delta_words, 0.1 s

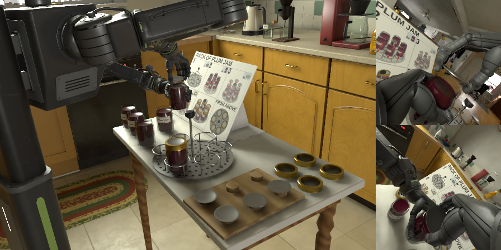R -63 301 1140, 0 100 -1, 44 0 90, 52, tips 13 8 105, 18 72 105, 3 72 105, -11 67 103, -23 69 92. L -57 355 1129, 16 18 -97, -99 3 -16, 53, tips 13 -4 104, 17 -69 105, 3 -70 105, -11 -73 102, -24 -74 91. Base. Camera 532, -3 39 92, 100 7 0

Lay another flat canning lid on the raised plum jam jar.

R left 1 down 1 away 1 tipaway 0 open 1t500499500i501501500m500501500r500500500l500500500 L up 1 tipaway 0 close 15t502456490i501524496m501514496r501508499l502507501 B500500500
